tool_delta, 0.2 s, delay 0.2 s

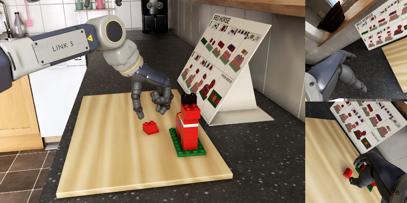R -14 283 656, 0 100 0, 84 0 55, 42, tips 15 18 124, 24 75 125, 6 75 125, -10 41 66, -22 39 59. L -178 35 1068, 0 100 0, -92 0 -39, 96, tips 15 12 123, 21 -106 124, 4 -106 125, -13 -107 122, -28 -104 102. Base. Camera 1253, -1 36 93, 100 3 0

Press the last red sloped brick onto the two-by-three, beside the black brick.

R506499507500500508501t500500500i500500500m500500500r500500500l500500500 L500500500 B500500500
